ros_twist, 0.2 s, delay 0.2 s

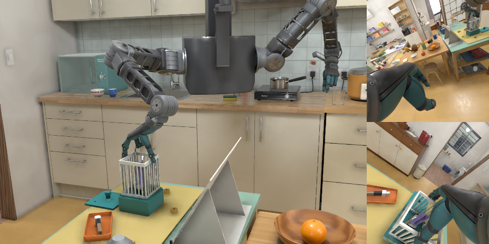R 521 -379 204, -3 1 -100, -48 -88 1, 96, tips 15 -10 124, 23 108 123, 6 106 125, -10 43 56. L -18 545 332, -2 -17 -98, -99 17 0, 23, tips 15 -20 124, 15 -73 125, 7 -43 74, -10 -40 66. Base. Camera 1837 -310 644, -97 7 -23, 8 100 -3

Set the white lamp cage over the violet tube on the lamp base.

right_twist: {linear: {x: -0.004, y: -0.002, z: -0.004}, angular: {x: 0.00, y: 0.00, z: 0.00}}
right_gripper: {position: 0.087}
right_thumb: {thumb_x: 0.000, thumb_y: 0.000, thumb_z: 0.000}
right_index: {index_x: 0.000, index_y: 0.000, index_z: 0.000}
right_middle: {middle_x: 0.000, middle_y: 0.000, middle_z: 0.000}
right_ring: {ring_x: 0.000, ring_y: 0.000, ring_z: 0.000}
left_twist: {linear: {x: 0.000, y: 0.000, z: 0.000}, angular: {x: 0.00, y: 0.00, z: 0.00}}
left_gripper: {position: 0.023}
left_thumb: {thumb_x: 0.000, thumb_y: 0.000, thumb_z: 0.000}
left_index: {index_x: 0.000, index_y: 0.000, index_z: 0.000}
left_middle: {middle_x: 0.000, middle_y: 0.000, middle_z: 0.000}
left_ring: {ring_x: 0.000, ring_y: 0.000, ring_z: 0.000}
cmd_vel: {linear: {x: 0.000, y: 0.000}, angular: {z: 0.00}}
